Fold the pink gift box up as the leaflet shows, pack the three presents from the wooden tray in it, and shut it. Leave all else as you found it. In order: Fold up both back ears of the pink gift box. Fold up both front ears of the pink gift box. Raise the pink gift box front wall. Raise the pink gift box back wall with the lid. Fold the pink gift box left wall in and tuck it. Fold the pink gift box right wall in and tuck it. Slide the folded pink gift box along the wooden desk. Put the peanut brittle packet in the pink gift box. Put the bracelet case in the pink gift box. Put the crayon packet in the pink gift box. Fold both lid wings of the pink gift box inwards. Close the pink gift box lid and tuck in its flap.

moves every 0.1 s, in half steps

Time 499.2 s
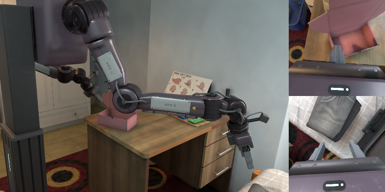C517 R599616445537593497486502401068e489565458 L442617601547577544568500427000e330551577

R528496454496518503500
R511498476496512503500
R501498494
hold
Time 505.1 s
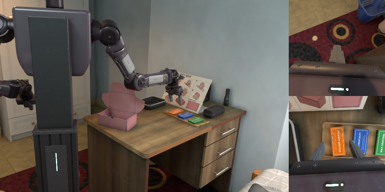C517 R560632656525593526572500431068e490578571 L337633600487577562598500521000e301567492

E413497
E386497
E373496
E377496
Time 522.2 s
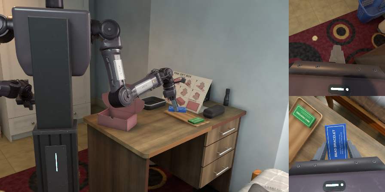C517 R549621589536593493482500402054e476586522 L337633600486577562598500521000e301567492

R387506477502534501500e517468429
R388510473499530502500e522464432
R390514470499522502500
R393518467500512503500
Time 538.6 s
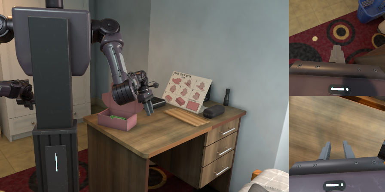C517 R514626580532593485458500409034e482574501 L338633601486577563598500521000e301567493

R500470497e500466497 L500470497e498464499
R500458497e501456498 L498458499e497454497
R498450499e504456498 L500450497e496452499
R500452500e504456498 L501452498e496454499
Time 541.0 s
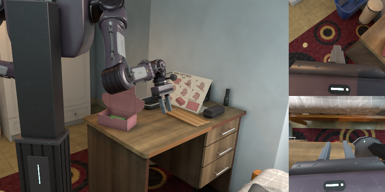C517 R532602522526593476432500427034e479551461 L370610596506576564600500490000e303544503

B464500429
B467499434
B471499441
L498502500 B476499451
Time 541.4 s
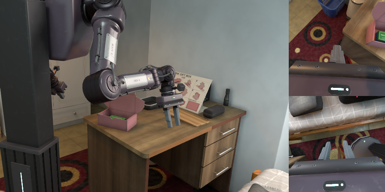C517 R535603484521594471419500441034e469551433 L391610588518576562596501471000e306544510

B482499462
B488500475
B494500489
hold
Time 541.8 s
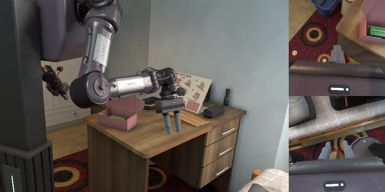C517 R533603471519594470416500446034e463551423 L396609584522576561594500465000e307544513

hold
hold
hold
hold
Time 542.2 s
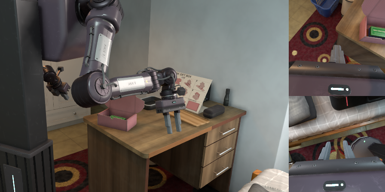C517 R534603472519593470416500446034e464551423 L396610585522577560594500465000e307544513

hold
E512500
E536499
E569499
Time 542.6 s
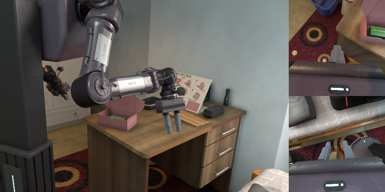C517 R534603472519593470416500446034e464551423 L396610585522577560594500465000e307544513

E601498
E626498
E641498
E643498
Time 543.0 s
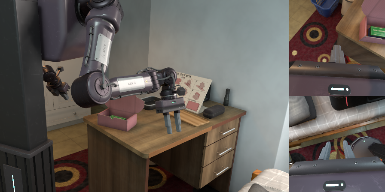C517 R534603472519593470416500446034e464551423 L396610585522577560594500465000e307544513

E632498
E609498
E577499
hold
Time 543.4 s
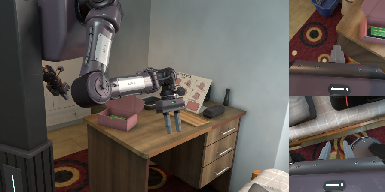C517 R534603472519593470416500446034e464551423 L396610585522577560594500465000e307544513

hold
hold
hold
hold
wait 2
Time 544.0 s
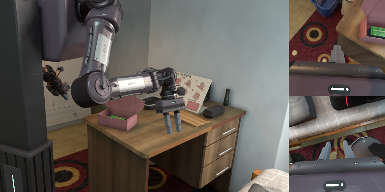C517 R534603472519593470416500446034e464551423 L396610585522577560594500465000e307544513

R495508516500516500500 L516496505500514506500
R492514539502532499500 L534488512500528513500
R489518556500536500500 L547482520501532516500
R487520568500536500500 L556478523501532516500
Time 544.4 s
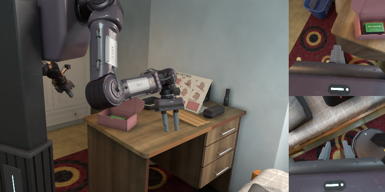C517 R532606482512593467406501466034e473553426 L404606588526578556585509448000e310546517

R486522572502536499500 L561476524499532515500
R486522570502538499500 L561474524499532515500
R484522571502538499500 L558476523501532515500
R484522573502536499500 L560476522501532515500
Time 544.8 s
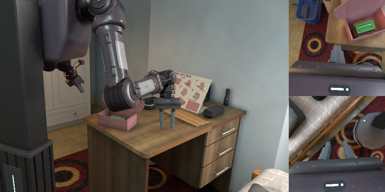C517 R529610498503594465400501495034e484558438 L418601594530582549567519429000e321554523

R484522571502536499500 L560476522499532517500
R484522573502536499500 L560476522499532517500
R484522573502536499500e504520575 L560476522501532515500
R484522573502536499500e496518575 L558476523501532515500
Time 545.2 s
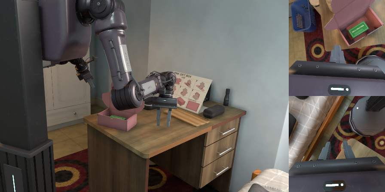C517 R526615515494594466403502523034e487563454 L431595600530585542545526415000e340562528

R484520573502536499500e500512574 L556476523499532515500
R484520573502536499500 L558478523499532515500
R484522573502536499500 L560476522501534516500
R485522575502536499500 L558476523501532516500
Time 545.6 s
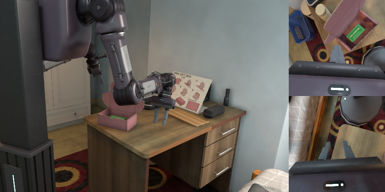C517 R522620531485594469413502549034e487565470 L444589606529589535519530407000e363563535

R485520575502536499500 L556476523501532515500
R485520575501538497500 L556476523501532515500
R484522573501538497500 L556474523501532516500
R485522575502536499500 L556476523501532516500e575452542
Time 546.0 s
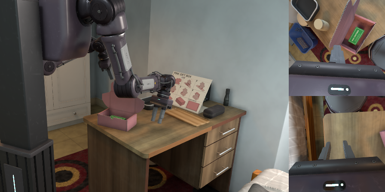C517 R519624548477594475431502572034e485563487 L458583611526592528491531405000e382556544

R488520576502536499500 L556482523501532515500
R488520576501536497500e496464594 L552490523501530515500
R487520574501536497500e496450601 L530506513501530515500
R487520574501536497500e495440603 L508522504501530515500
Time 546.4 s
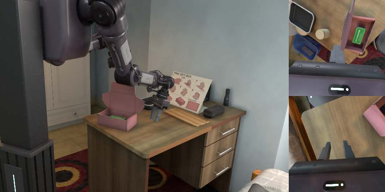C517 R517629565471594483454502589034e483556507 L467583615520595522465528411000e391546554

R483518575501536497500e501430597 L496518499501518508500
R481510574501536497500e511424583 L495506497
R477492571501536497500e517426568
R477474565501536497500e524422559 L497500497500500500500
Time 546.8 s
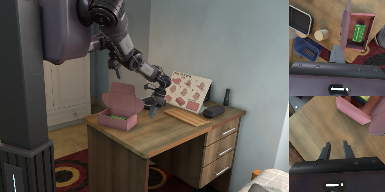C517 R513630582469595492480502598034e485541525 L467585615519596521460528413000e391545555

R475454553501536497500e509436546
R474436541502536499500e484464529
R474432530502536499500
R475430527502536499500
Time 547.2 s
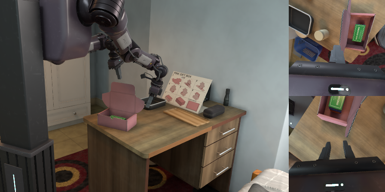C517 R508616591469595502509501600034e481533532 L467585615519596521460527413000e391544555

R475432527500536500500
R476440529500536500500
R484474520499536498500
R492508509500532500500
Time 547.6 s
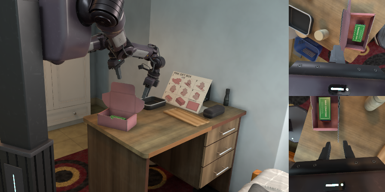C517 R504607597471595511536500593034e474530535 L467585615519596521460527413000e391544555

R496516501500520500500
R497506499500508500500
hold
hold
hold
